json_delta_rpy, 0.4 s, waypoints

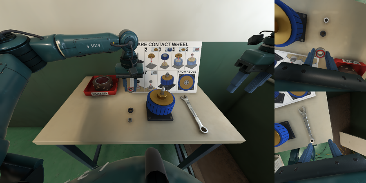R 407 -304 190, 0 0 -100, 14 -99 0, 53. L 458 94 107, 0 0 -100, -14 99 0, 34. Base. Head 8 40. Camera 113 12 383, 76 11 -64, 14 -99 0

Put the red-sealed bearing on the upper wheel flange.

{"right": {"position": {"x": -0.2, "y": -0.1, "z": 0.5}}, "left": {"position": {"x": -10.2, "y": -50.3, "z": 71.1}, "rotation": {"roll": 0.1, "pitch": 0.1, "yaw": -0.1}, "grip": 0.24}, "base": {"forward": 0.0, "left": -0.1, "turn_left": 0.0}}
